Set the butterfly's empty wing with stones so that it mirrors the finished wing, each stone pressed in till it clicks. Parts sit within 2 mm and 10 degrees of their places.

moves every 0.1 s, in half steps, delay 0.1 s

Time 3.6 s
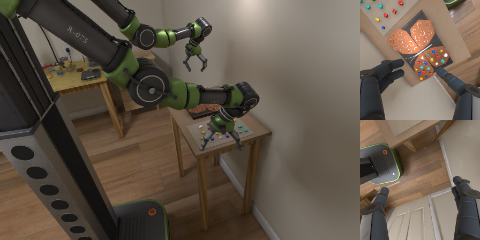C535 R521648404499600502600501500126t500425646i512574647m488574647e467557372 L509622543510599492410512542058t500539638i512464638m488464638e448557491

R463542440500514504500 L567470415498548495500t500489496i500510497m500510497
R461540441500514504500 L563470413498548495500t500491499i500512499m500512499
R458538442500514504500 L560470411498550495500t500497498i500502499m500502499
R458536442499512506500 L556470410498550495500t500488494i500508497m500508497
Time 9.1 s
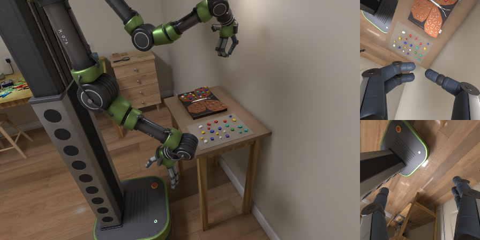C535 R458678402470595504580527447126t500425646i512574647m488574647e423575400 L542587491500600500573501569017t500518629i512483631m488483631e450560498

hold
hold
hold
hold
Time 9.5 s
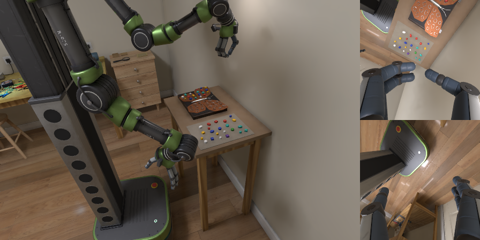C535 R458678400470595505580528447126t500425646i512574647m488574647e423575400 L541586489500600500573500569017t500518629i512483631m488483631e450560498

hold
hold
hold
hold
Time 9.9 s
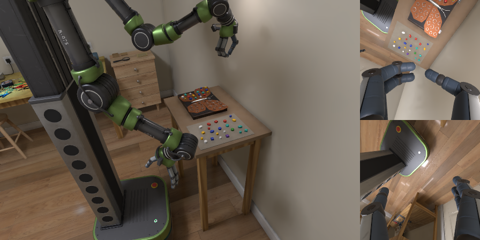C535 R458678401470595504580528447126t500425646i512574647m488574647e423575400 L542587491500600500573500569017t500518629i512483631m488483631e450560498

hold
R498504499 L497504501
R499510502e503512499 L498510504e502510501
R499520502e503522499 L498520504e502520501
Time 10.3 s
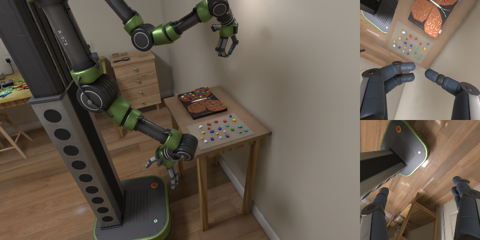C535 R458678401470595505580528447126t500425646i512574647m488574647e423575400 L542587490500600500573500569017t500518629i512483631m488483631e450560498

R499528502e500534500 L498530504e503532499
R497538501e500542500 L497538501e503540499
R497546501e502548501 L497546501e502548501
R497556501e505552498 L497554501e500552500
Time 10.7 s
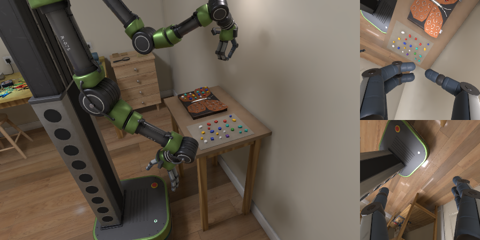C535 R458683401470595504580528447126t500425646i512574647m488574647e423580400 L542591490500600500573500569017t500518629i512483631m488483631e450564498

R497564501e513552498 L497562501e500554500
R499562502e513552498 L497562501e500554500
R500556500e507552499 L497558501e500554500
R500554500e505554498 L497556501e500554500
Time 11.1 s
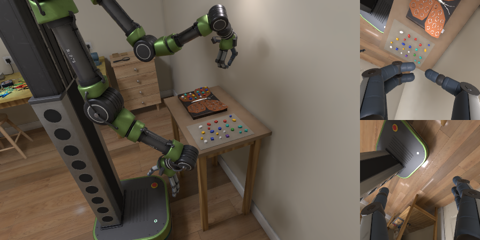C535 R458693401470595505580528447126t500425646i512574647m488574647e424588400 L542601490500600500573500569017t500518629i512483631m488483631e449573498

R500554500e504554500 L497554501e502554501
R497556501e504554500 L497554501e502554501
R499552502e502554501 L497552501e503552499
R497552501e503554499 L497552501e502552501
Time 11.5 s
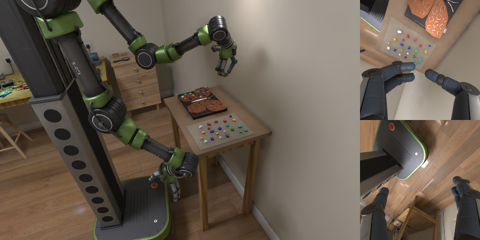C535 R458702401470595505580528447126t500425646i512574647m488574647e424597400 L542611490500600500573500569017t500518629i512483631m488483631e449582498

R499550502e500554500 L497550501e503552499
R497554501e503554499 L497552501e502554501
R500552500e503554499 L497552501e502554501
R498552499e502554501 L497552501e503552499
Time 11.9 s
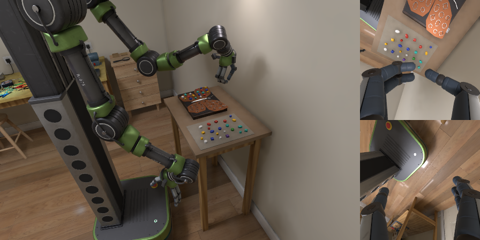C535 R458711401470595505580528447126t500425646i512574647m488574647e424606400 L542620490500600500573500569017t500518629i512483631m488483631e449591498

R500552500e503554499 L497554501e502552501
R497552501e503554499 L497552501e502552501
R497552501e503554499 L497552501e502552501
R499550502e500554500 L497550501e503552499
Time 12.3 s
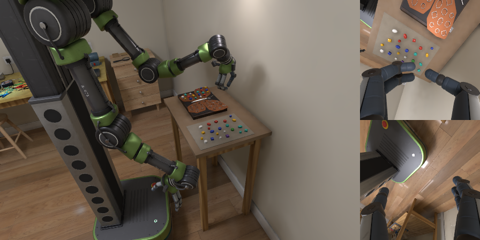C535 R458720401470595505580528447126t500425646i512574647m488574647e424615400 L541629490500600500573500569017t500518629i512483631m488483631e449600498

R500554500e503554499 L497552501e502554501
R500552500e502556501 L499552502e503554499
R498554499e503556499 L499554502e502554501
R497554501e503554499 L499554502e502554501
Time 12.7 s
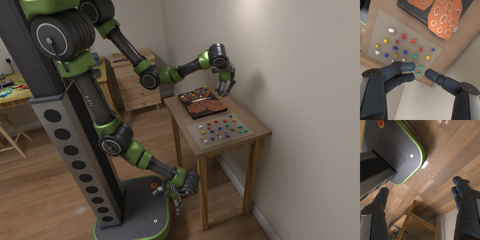C535 R458730401470595505580528447126t500425646i512574647m488574647e424627400 L541639490500600500573500569017t500518629i512483631m488483631e449612498

R497552501e502554501 L497552501e502552501
R499552502e503554499 L497552501e502552501
R500552500e502554501 L497552501e502552501
R499554502e503554499 L497554501e502554501
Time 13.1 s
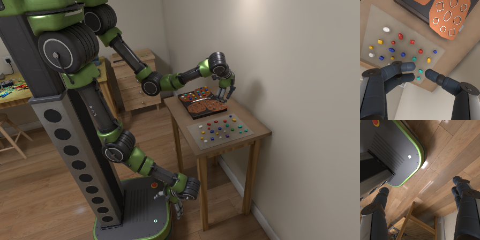C535 R458739401470595505580528447126t500425646i512574647m488574647e424636400 L542648490500600500573500569017t500518629i512483631m488483631e449621498

R500552500e502554501 L497552501e502554501
R497552501e500554500 L497552501e502554501
R498554499e503554499 L497552501e502552501
R497554501e503554499 L497552501e502552501
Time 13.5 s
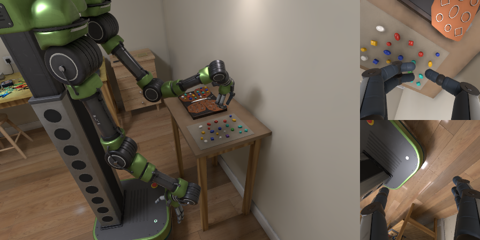C535 R458748401470595505580528447126t500425646i512574647m488574647e424645400 L541657490500600500573500569017t500518629i512483631m488483631e449630498

R500552500e503554499 L497552501e502552501
R500550500e500554500 L499552502e503552499
R500548500e497554501 L499548502e503552499
R497542501e490556502 L499540502e505550498
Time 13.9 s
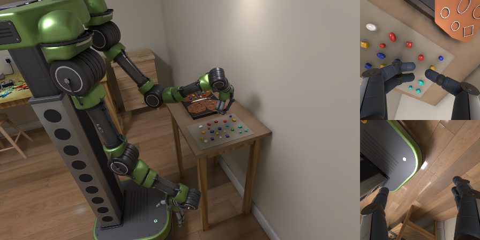C535 R458756401470595505580528447126t500425646i512574647m488574647e424651400 L541665490500600500573500569017t500518629i512483631m488483631e449636498

R497532501e490546502 L497530501e505542498
R497522501e495532502 L498520499e504528500
L498512499
hold
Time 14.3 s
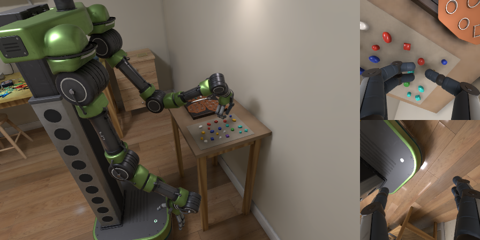C535 R458762401470595505580528447126t500425646i512574647m488574647e423659400 L541671490500600500573500569017t500518629i512483631m488483631e450644498

hold
hold
hold
L499516506500512500500
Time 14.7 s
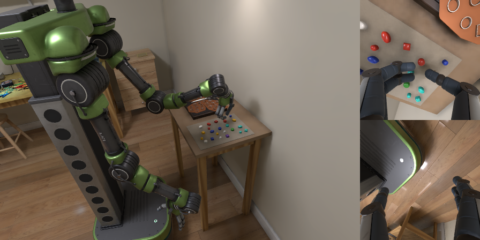C535 R458763401470595505580528447126t500425646i512574647m488574647e423660400 L541671490500600500573500569017t500518629i512483631m488483631e450644498

L502532510500520500500
L502546510500520500500
L499550506
L499544502
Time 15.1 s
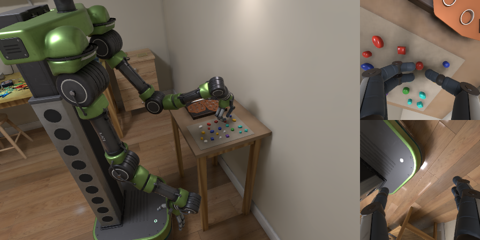C535 R458763401470595505580528447126t500425646i512574647m488574647e423660400 L542677491499600500578500562017t500518629i512483631m488483631e448646499

L497532501499502497500
L498520499
L497510501
Lt500501501
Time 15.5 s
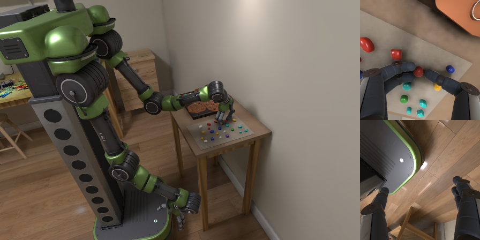C535 R458763401470595505580528447126t500425646i512574647m488574647e423660400 L542681491501600500579499561017t500517629i512483631m488483631e446647500

Lt500497501i500504500m500504500
Li500505500m500505500
Lt500496501i500505500m500505500
Lt500500501i500501500m500501500
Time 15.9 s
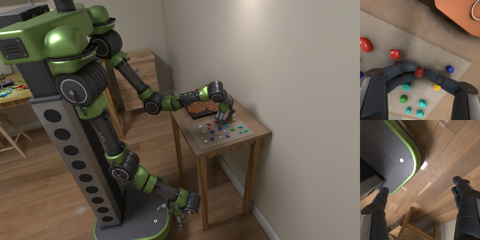C535 R458763401470595505580528447126t500425646i512574647m488574647e423660400 L542681492501600500579499561011t500515629i512487631m488487631e446647500

Lt500499500i500501499m500500499
hold
Lt500498499i500502499m500502499
Lt500498500
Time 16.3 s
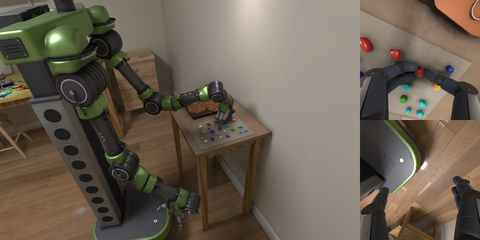C535 R458763401470595505580528447126t500425646i512574647m488574647e423660400 L542681492501600500579499561011t500515628i512487630m488487630e446647500

hold
Lm500501500
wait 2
L496504500
L496502500
L496500500
hold
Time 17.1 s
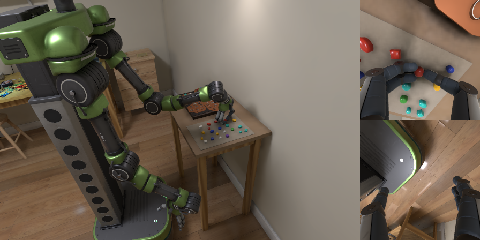C535 R458763401470595505580528447126t500425646i512574647m488574647e423660400 L542681491501600500579499561010t500515628i512487630m488487630e446647500

L496494500
L496488500
L496482498
L496476500
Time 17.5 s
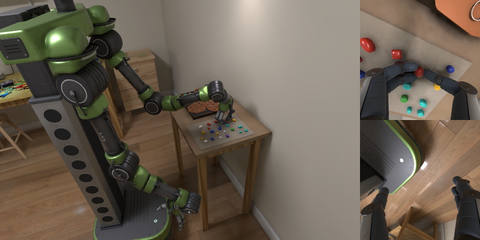C535 R458763401470595505580528447126t500425646i512574647m488574647e423660400 L542680491500600500579500561010t500514629i512487631m488487631e446647500

L486466511499502502500
L471454525499504502500
L452448545498508504500
L435448561498510504500
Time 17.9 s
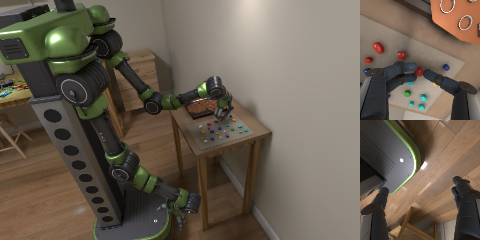C535 R458763401470595505580528447126t500425646i512574647m488574647e423660400 L539675493500600500580500560010t500514629i512487631m488487631e446647500

L419462573498512504500
L407478583498512504500
L401492586498514504500
L400498588498514504500
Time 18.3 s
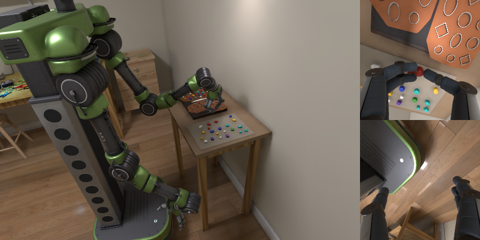C535 R458763401470595505580528447126t500425646i512574647m488574647e423660400 L524669507498600498584503553010t500514629i512487631m488487631e435653507

L407504583497514505500
L416508576497512505500
L429510562497512505500
L443510549498510504500
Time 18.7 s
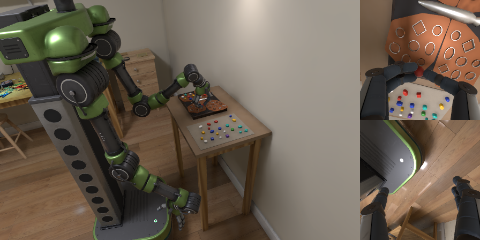C535 R458763401470595505580528447126t500425646i512574647m488574647e423660400 L510670520495600497588506547010t500514629i512487631m488487631e423657512

L460506533499508502500
L473504522501506503500
L485502512
hold
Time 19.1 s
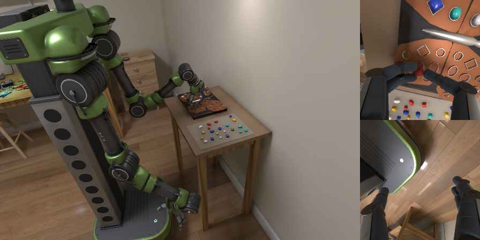C535 R458763401470595504580528447126t500425646i512574647m488574647e423660400 L505671525494600497590507543010t500514629i512487631m488487631e419658513

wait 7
L500500500
hold
hold
hold
L499504497
L499510497499500497500
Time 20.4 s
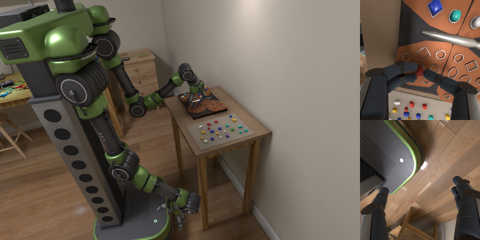C535 R458763401470595504580528447126t500425646i512574647m488574647e423660400 L505671525493600497590507543010t500514629i512487631m488487631e419658513

L499514497
L498514499
L498512499
L498510499m500502500
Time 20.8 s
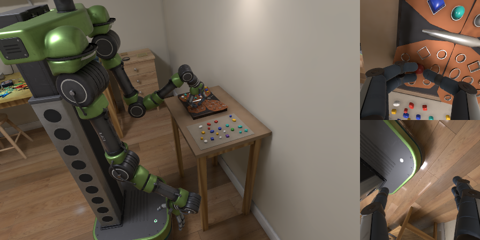C535 R458763401470595504580528447126t500425646i512574647m488574647e423660400 L505673525494600497590507543009t500514629i512488630m488488630e417659513

L500510500t500499500m500501500
hold
Lt500501500i500500501m500499500
L500508500t500504501i500497502m500497500
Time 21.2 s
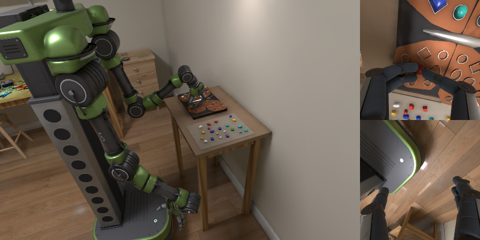C535 R458763401470595505580528447126t500425646i512574647m488574647e423660400 L504674525495600497590506543008t500513628i512488628m488488630e417659513

Lt500505501i500495502m500495500
Lt500504501m500495501
Li500496502
Li500499501
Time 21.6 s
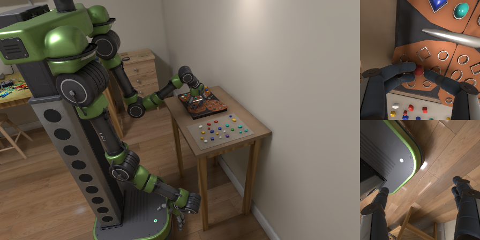C535 R458763401470595504580528447126t500425646i512574647m488574647e423660400 L505675525494600497590506543015t500516628i512484630m488483630e416659513

Lt500503502
Lt500504502
hold
Lt500504502
Lt500504502
hold
L499494502499500502500t500505502
L501482503497500505500
L494472499495500509500t500505503
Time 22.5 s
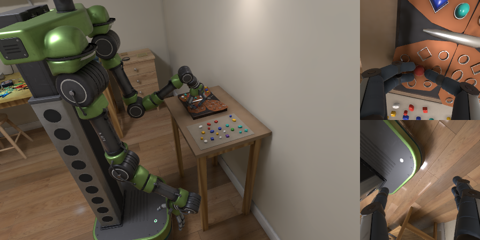C535 R458763401470595505580528447126t500425646i512574647m488574647e423660400 L504674525494600497590506543017t500517629i512483631m488483631e416659513

L481468493494500512500t500501501
L471476487494500512500t500498499
L471486487494500511500t500497499
L479500489495500509500t500497499
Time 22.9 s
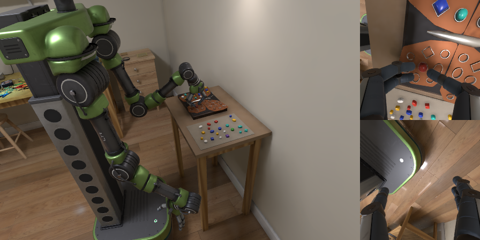C535 R458763401470595504580528447126t500425646i512574647m488574647e423660400 L502670523488599493589514543020t500520630i512483631m488483631e420658513

L488512494
L495522497
L497526501
L501526503
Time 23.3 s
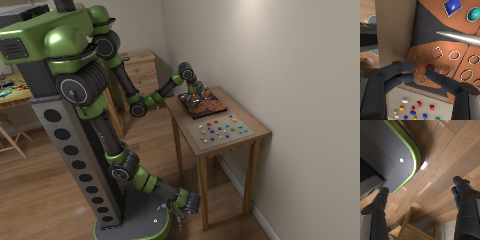C535 R458763401470595504580528447126t500425646i512574647m488574647e423660400 L500671522485599492589517543017t500517629i512483631m488483631e419658513

L503528504t500504502
L503528504t500506504
L499528502t500508506
L497524501t500510508
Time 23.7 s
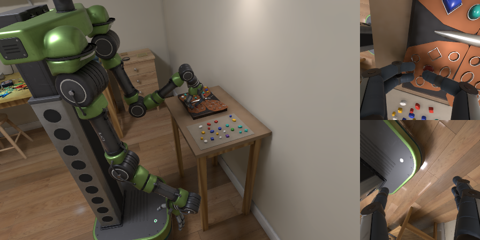C535 R458763401470595505580528447126t500425646i512574647m488574647e423660400 L501673523486599492589516543011t500511623i512483631m488483631e418658513

Lt500513510
L494510499t500515511
L490488497t500516512
L494474499t500518512
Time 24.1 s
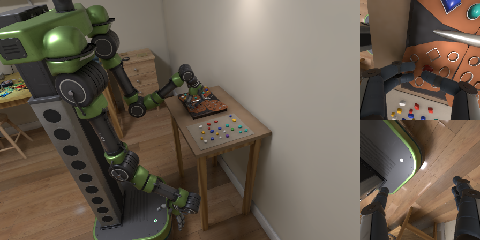C535 R458763401470595505580528447126t500425646i512574647m488574647e423660400 L501673523487599492589515543011t500511624i512483631m488483631e418658513

L507472508t500517510
L517478515t500515506
L519488516
L512494511t500494496
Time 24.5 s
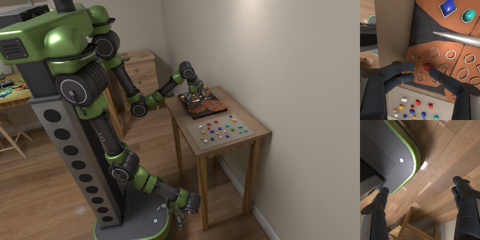C535 R458763401470595504580528447126t500425646i512574647m488574647e423660400 L501669523485599492589517542028t500528635i512483631m488483631e422658513

L506496505t500489495
Lt500490495
hold
hold
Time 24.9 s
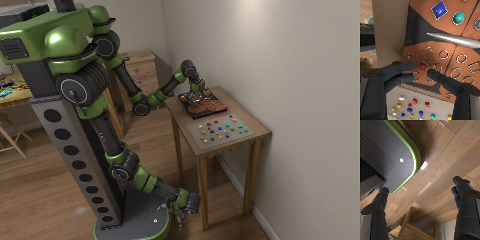C535 R458763401470595504580528447126t500425646i512574647m488574647e423660400 L503669525485599492589517543021t500520631i512483631m488483631e424657514

L509498487501504498500t500497498i500501499m500501499
L521498473502508496500t500493496i500505498m500505498
L539498451503512495500t500497498i500502499m500502499
L554498436503514495500t500494497i500505498m500505498
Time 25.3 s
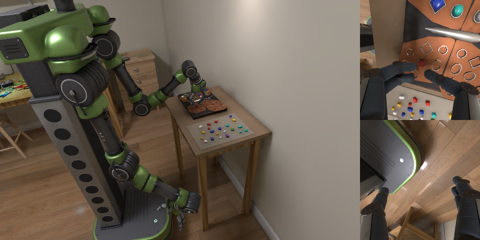C535 R458763401470595504580528447126t500425646i512574647m488574647e423660400 L506669521486599493591516539012t500514627i512486630m488485629e425657513

L569500419503516495500t500502502i500499501m500500501
L577500409503516495500
L582498403502516492500
L583500401502516492500
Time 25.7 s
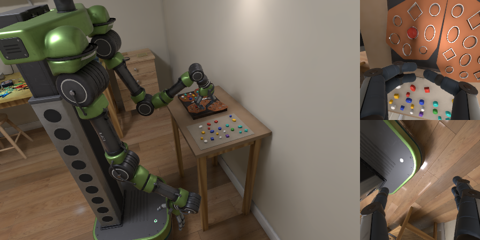C535 R458763401470595504580528447126t500425646i512574647m488574647e423660400 L517669509488599496594513532013t500515629i512486630m488486630e431655510

L583510401502516492500
L582524403502516492500
L584534404502516492500
L584536404500516491500
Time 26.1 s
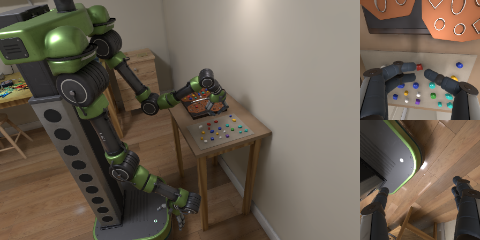C535 R458763401470595504580528447126t500425646i512574647m488574647e423660400 L533672491491600499597509523014t500516629i512485630m488486630e443649503

L584526404500518491500
L582514403500518491500
L577506409500518491500
L570504417500516491500
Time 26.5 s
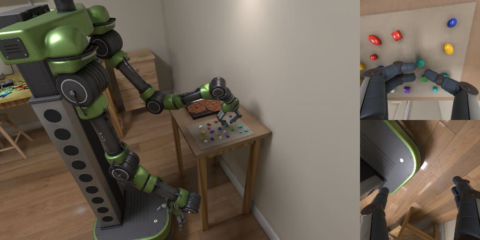C535 R458763401470595504580528447126t500425646i512574647m488574647e423660400 L545675477495600500599505514014t500516629i512485630m488486630e450645498

L557504433499514493500
L546502447499514493500
L532500465498512495500
L519500476498508495500
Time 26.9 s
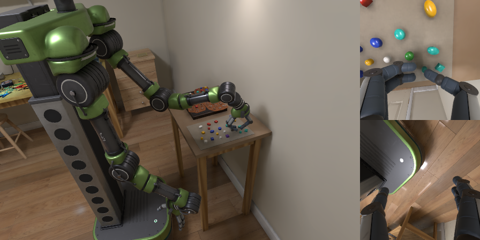C535 R458763401470595505580528447126t500425646i512574647m488574647e423660400 L556676465499600501600501504014t500516629i512485630m488486630e458637491

L509500487
L503500495499502497500
hold
hold
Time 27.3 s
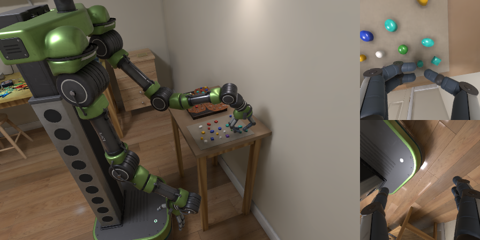C535 R458763401470595505580528447126t500425646i512574647m488574647e423660400 L557676463500600500600500503014t500516629i512485630m488486630e459636490

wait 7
L496508503
L495516504
L495524504
L496524503
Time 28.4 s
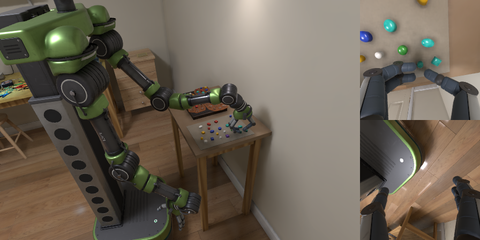C535 R458763401470595505580528447126t500425646i512574647m488574647e423660400 L557677463500600500600500502014t500516629i512485630m488486630e459636491

L497520501
L499514502
L500506500500500500500
hold
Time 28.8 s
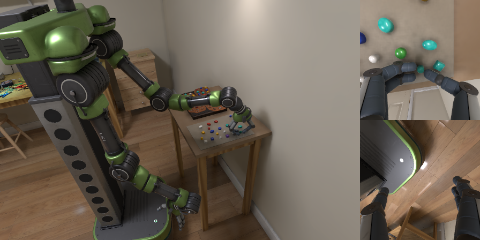C535 R458763401470595505580528447126t500425646i512574647m488574647e423660400 L557681463500600500600500502013t500516629i512485630m488486630e458637491

L497504501
Lt500498501i500504500m500504500
Lt500497501i500505500m500505500
Lt500497501i500505500
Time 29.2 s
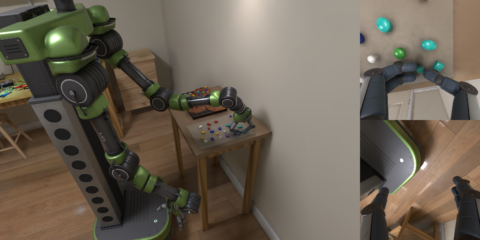C535 R458763401470595505580528447126t500425646i512574647m488574647e423660400 L557681463501600500600499503009t500514628i512488631m488488630e458637491

Lt500500501i500501500m500501500
Li500500499
Lt500499500i500501499m500501500
Lm500501500
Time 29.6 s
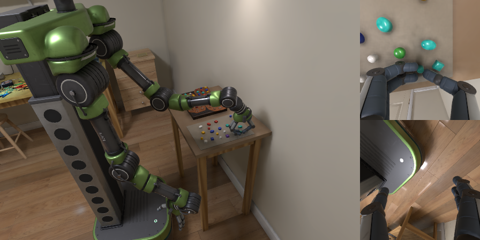C535 R458763401470595505580528447126t500425646i512574647m488574647e423660400 L557681463501600500600499503007t500513629i512488630m488490630e458637491

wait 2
L495502502
hold
L496500500
L497498501
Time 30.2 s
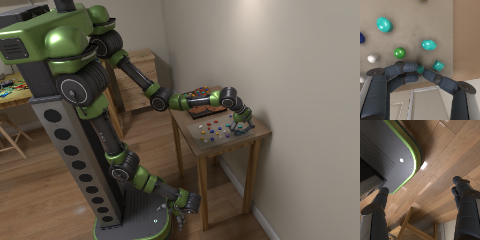C535 R458763401470595505580528447126t500425646i512574647m488574647e423660400 L557681463501600500600499502007t500513629i512488630m488491630e458637491

L497494501
L497488501
L497480501
L496476503
